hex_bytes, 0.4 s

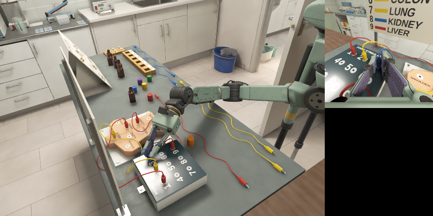R -76 532 464, -49 35 -80, -86 -2 51, 12. Base. Camera 611, -4 60 80, 100 7 0

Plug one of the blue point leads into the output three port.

8078018017FD8017F8D4F800800800
